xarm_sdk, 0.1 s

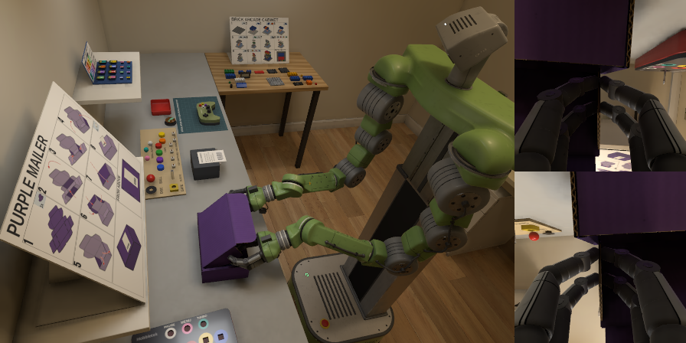R 606 -111 889, 93 -4 -36, 5 100 3, 0, tips 18 -6 146, 18 6 146, -18 6 145, -18 -6 146. L 611 94 888, 93 1 -36, -3 100 -3, 0, tips 18 5 146, 18 -8 146, -18 -7 146, -18 5 145. Base. Camera 752 622 1767, -23 -70 -68, -97 22 11
right.set_servo_cartesian([606.5, -110.6, 889.0, 175.9, 69.1, 173.3])
right.set_gripper_position(0)
right.move_thumb(18.4, -6.3, 145.8)
right.move_index(18.4, 6.0, 146.0)
right.move_middle(-18.4, 6.1, 145.5)
right.move_ring(-18.4, -6.5, 145.7)
left.set_servo_cartesian([611.0, 94.4, 888.4, -174.6, 68.8, -173.5])
left.set_gripper_position(0)
left.move_thumb(18.1, 4.5, 146.2)
left.move_index(18.4, -7.9, 145.6)
left.move_middle(-18.4, -7.3, 145.8)
left.move_ring(-18.4, 5.2, 145.3)
base.move(0.0, 0.0, 0.0)

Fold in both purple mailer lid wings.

right.set_servo_cartesian([616.5, -110.7, 887.1, 175.5, 69.2, 173.0])
right.set_gripper_position(2)
right.move_thumb(18.9, 16.6, 131.9)
right.move_index(18.4, -26.3, 124.6)
right.move_middle(-18.4, -23.8, 126.5)
right.move_ring(-18.4, 25.1, 125.1)
left.set_servo_cartesian([620.1, 93.8, 887.5, -174.5, 68.8, -173.4])
left.move_thumb(18.1, -18.5, 132.2)
left.move_index(18.4, 24.1, 125.1)
left.move_middle(-18.4, 24.6, 124.9)
left.move_ring(-18.4, -23.8, 126.8)
base.move(-0.1, 0.2, 0.0)
